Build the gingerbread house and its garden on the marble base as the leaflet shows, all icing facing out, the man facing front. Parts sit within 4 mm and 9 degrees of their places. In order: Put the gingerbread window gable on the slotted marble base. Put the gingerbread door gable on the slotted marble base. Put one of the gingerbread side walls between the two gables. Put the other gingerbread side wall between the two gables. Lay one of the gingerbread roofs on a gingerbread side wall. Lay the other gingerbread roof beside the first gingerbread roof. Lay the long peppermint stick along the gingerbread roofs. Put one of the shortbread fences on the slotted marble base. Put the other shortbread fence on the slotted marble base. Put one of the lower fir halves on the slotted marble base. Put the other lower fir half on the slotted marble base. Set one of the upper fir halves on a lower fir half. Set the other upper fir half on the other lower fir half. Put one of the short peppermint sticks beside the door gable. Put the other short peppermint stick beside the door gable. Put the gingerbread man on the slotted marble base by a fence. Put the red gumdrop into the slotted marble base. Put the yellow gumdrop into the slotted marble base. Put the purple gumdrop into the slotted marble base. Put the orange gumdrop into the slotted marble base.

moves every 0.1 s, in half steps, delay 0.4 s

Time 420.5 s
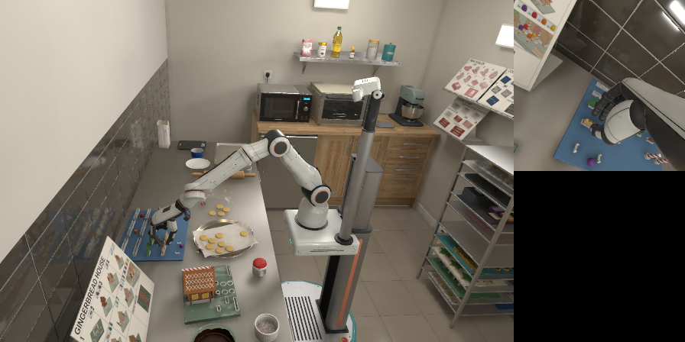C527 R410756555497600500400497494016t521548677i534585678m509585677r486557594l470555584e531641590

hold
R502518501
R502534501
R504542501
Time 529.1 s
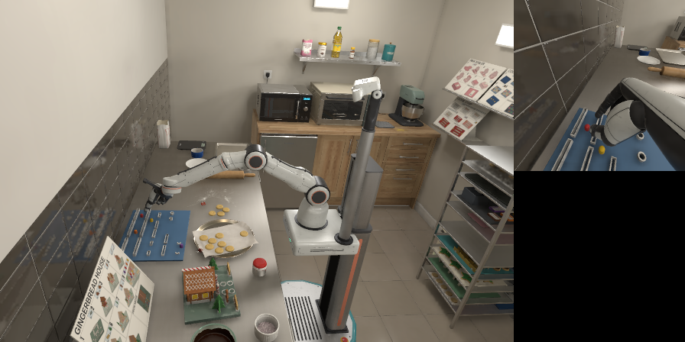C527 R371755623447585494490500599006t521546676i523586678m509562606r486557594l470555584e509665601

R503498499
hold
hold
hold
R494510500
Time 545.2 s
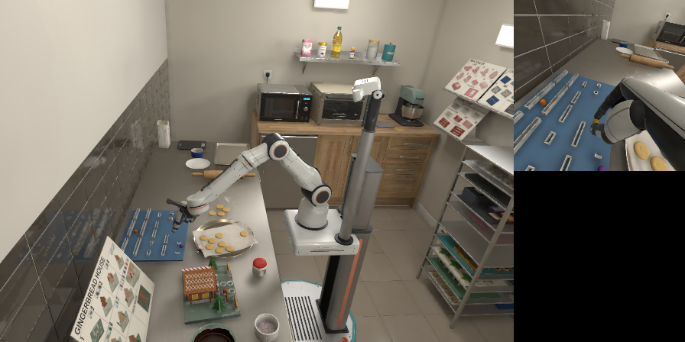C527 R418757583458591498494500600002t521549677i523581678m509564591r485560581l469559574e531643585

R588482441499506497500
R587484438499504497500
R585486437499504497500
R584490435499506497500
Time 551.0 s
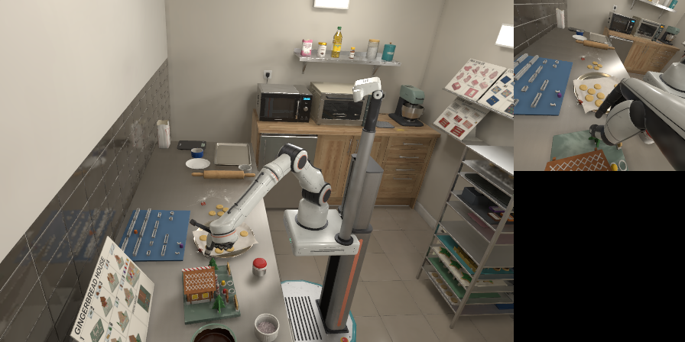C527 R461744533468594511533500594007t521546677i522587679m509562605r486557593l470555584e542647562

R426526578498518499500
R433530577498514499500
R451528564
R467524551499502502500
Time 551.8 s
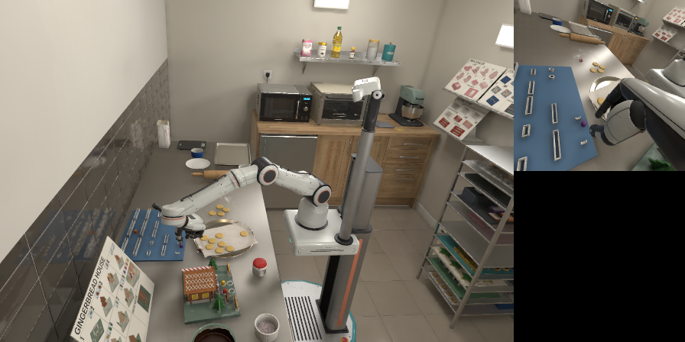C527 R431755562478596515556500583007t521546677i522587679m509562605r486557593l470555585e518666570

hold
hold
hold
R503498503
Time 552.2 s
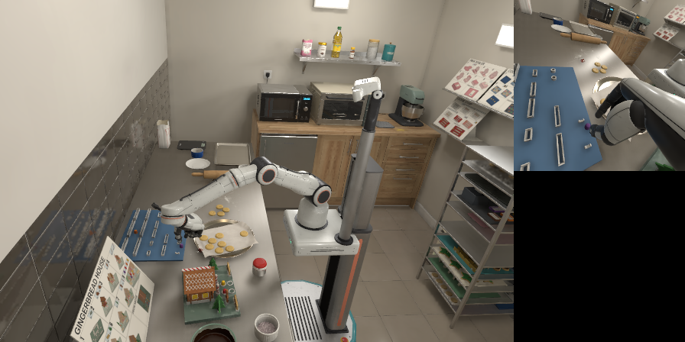C527 R430755563477596515556500583007t521546677i522587679m509562605r486557593l470555585e518666571

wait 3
R500512504
R495526507500502500500
R492540510
R490546509500500500500
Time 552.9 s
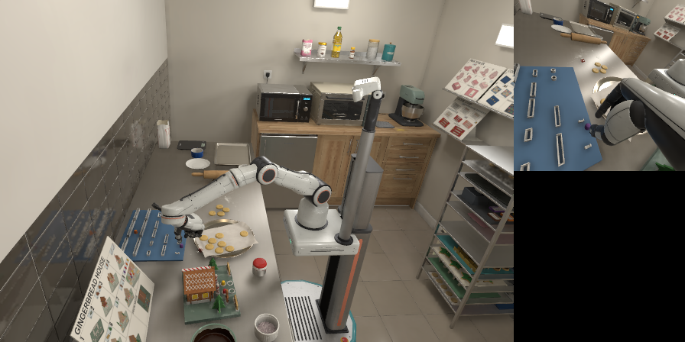C527 R431755563477596515556500583007t521546677i522587679m509562605r486557593l470555585e518665571

R493540508
R495526507
R498510506
hold
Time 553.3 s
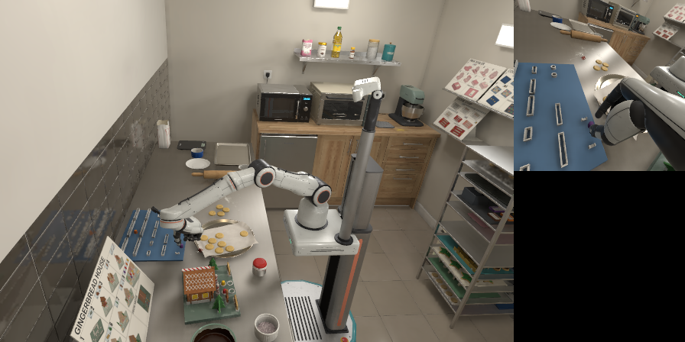C527 R429762564478596516557500582007t521546677i522587679m509562605r486557593l470555585e516669570

hold
Rt500504500i500496500
Rt500506500i501493500
hold
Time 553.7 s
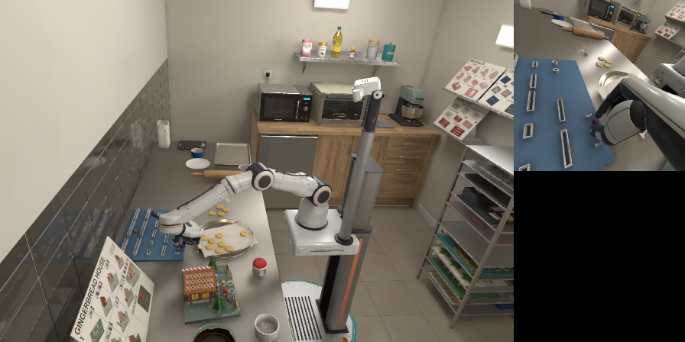C527 R428767565477596516557500582006t521546677i522587679m509562605r486557593l470555585e514673570

Rt500507499i501495499
Ri501495498m500500499
Rt501510497i501492497m500500496r500501496l500501497
R505498504i501492497m500499495r500500496l501500496
R509480499501498498500t501511497i501492498m500500495r500500496l501501496
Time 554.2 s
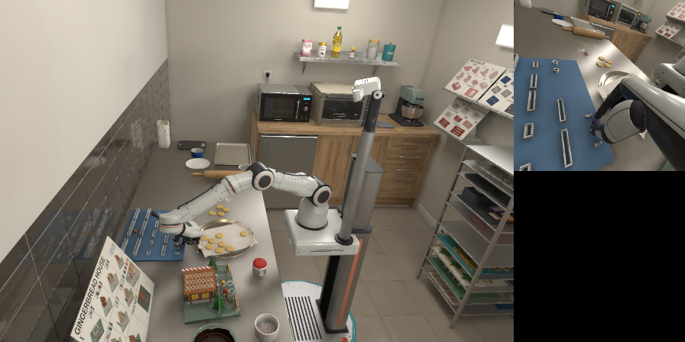C527 R428767565477596515557500582003t521548678i523582679m509562605r486557593l470555585e514672570

R516458493500494500500t501509497i501493498m500500495r500500496l501501496
R539444479500484500500t501508498m500500495r500500496
R564446465500476500500t501509498m500500496r499501496l500501497
R579448454502468501500i501492498m500500496r499501496l500501497
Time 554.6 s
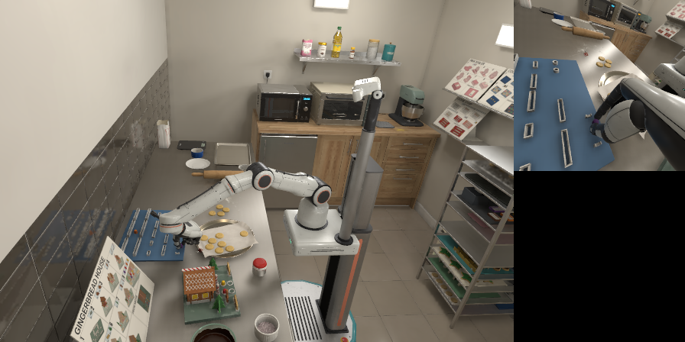C527 R428767565477596515557500582001t521549677i523581678m509562602r486558590l470556582e514672570

R587454451503466499500t501511497i501491498m500500496r500501496l500501497
R588458451501468498500m500500496r500501496l500501497
R589458449501468498500t501510497m500501496l500501497
R587460449501468498500m500501497r499502498
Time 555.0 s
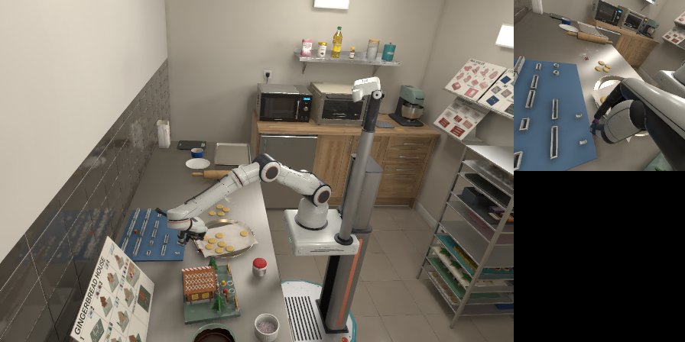C527 R437756559475596512544501590001t521549677i523581678m509562596r486558585l470557577e527654570

R589466445501468498500
R585480439501468498500m500501498r499502499
R579498431499468497500
R571516425499470497500
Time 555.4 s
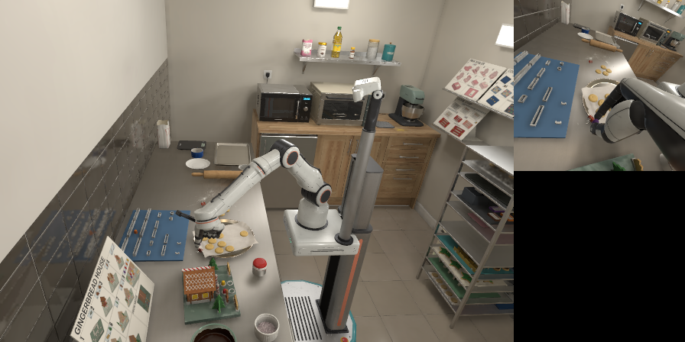C527 R454748549472596506523500597001t521550677i522581679m509562592r486559581l469559574e540642570

R564528420501470498500
R559538418500470500500
R553544420498472499500t501509497i501492497
R549550421497474497500t502510497i502491497
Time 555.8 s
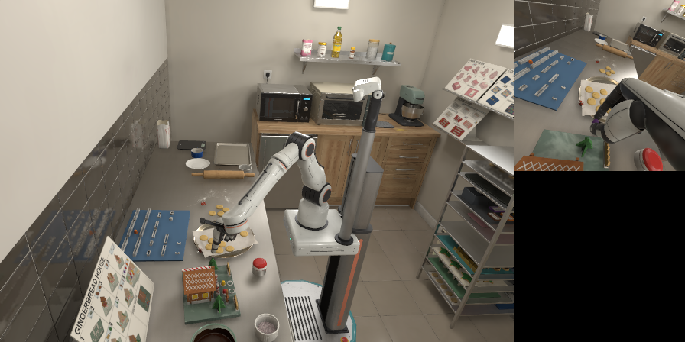C527 R472744534472596500498500600002t521549677i522581679m509564589r485560580l469559573e554634570

R544550423496474499500r500501499
R534542436498478499500
R526532452498484499500
R512518475
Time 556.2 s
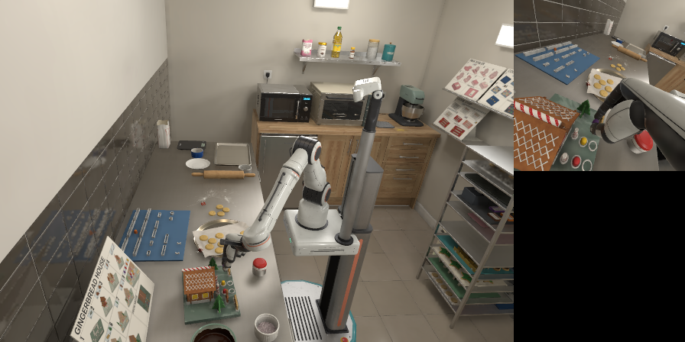C527 R485752516472596494476499597002t521549677i522581679m509564589r485561580l469559573e560636563

hold
Rt501509498i500493498
Rt501506498i500495498m500499502r500499501l501500501
Rm500499504r500499503l501499503
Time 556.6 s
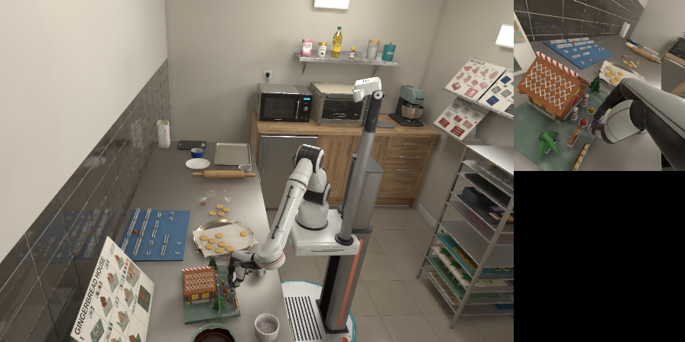C527 R493761501474596491461498592002t522549677i523581679m509564589r486561580l469559573e562641555

Rm500499505r500498504l501499504
R501500503498498499500t501506499m500499505r500499504l501499503
R500502504499498497500
R500506506
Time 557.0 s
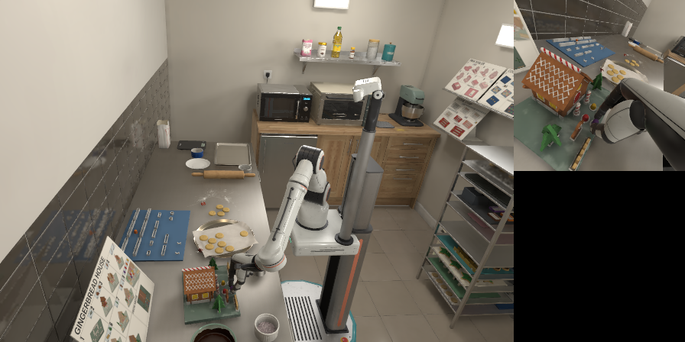C527 R493762500475596489460500592002t522549677i522581679m509563590r486560580l469559573e562641555

R500512504
R501512503
R501506503m500500501r500500501l501499501
hold
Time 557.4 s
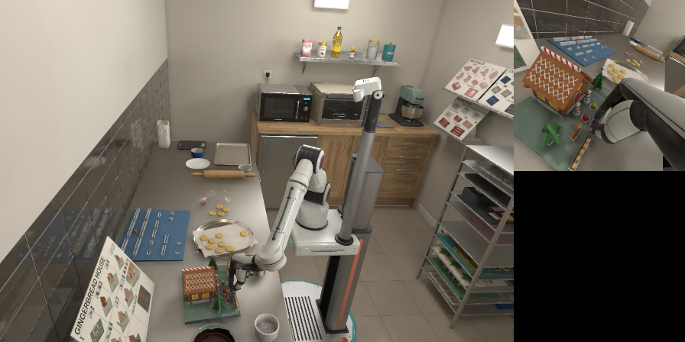C527 R493763500475596489459500591002t522549677i522582678m509562595r486559585l470558577e562641555

hold
hold
hold
Rt500503499i500497499
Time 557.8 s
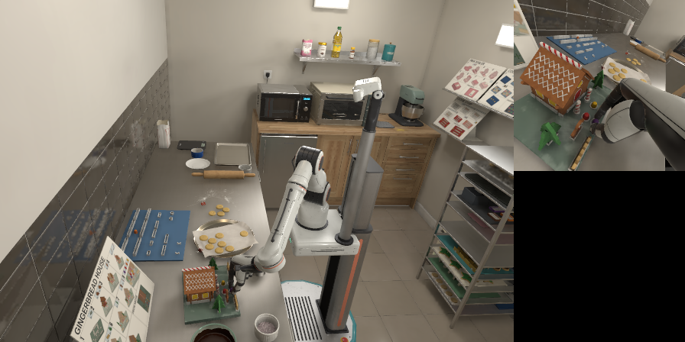C527 R493765500476596489459500591001t522549677i522582678m509562596r486559585l470557577e562642554

Rt500501500i500499500
Rt500499500i500501500
Rt500498500i500502500
Rt500497500i500502500
Rt500497500i499503500
Rt500496500i499504500
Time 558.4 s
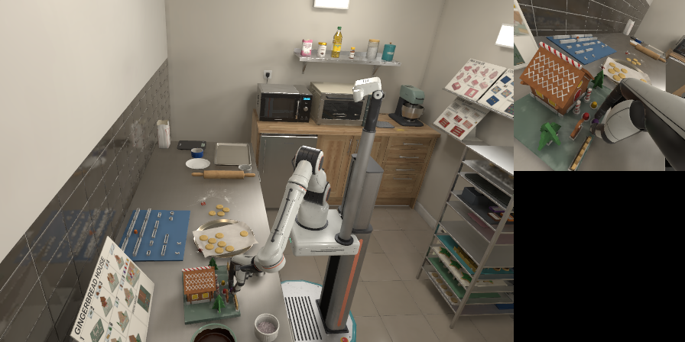C527 R493765501476596489459500591003t522548677i522583679m509562597r486559586l470557578e562642554

hold
Rt501497500
hold
Rt500499500
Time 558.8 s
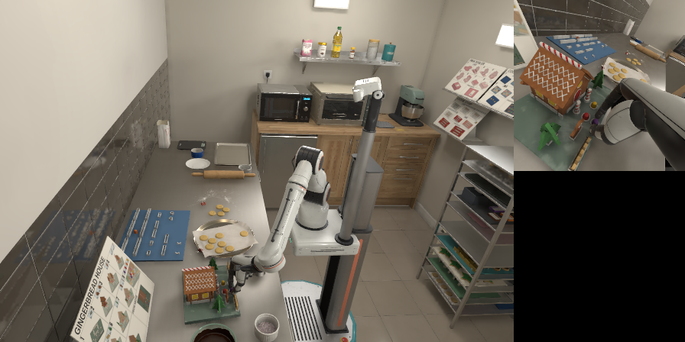C527 R493765501476596489459500591006t522546677i522585679m509562597r486559586l470557578e562642554

R503498499t500502500m500500502r500499502l500500502
R503488499t499502500m500500503r500500503
R502468501t499503500m500499504r500498504l500500502
R494448509t499502499m499499505r500498504l501499503
R484438519m499500503r500499504l501499504
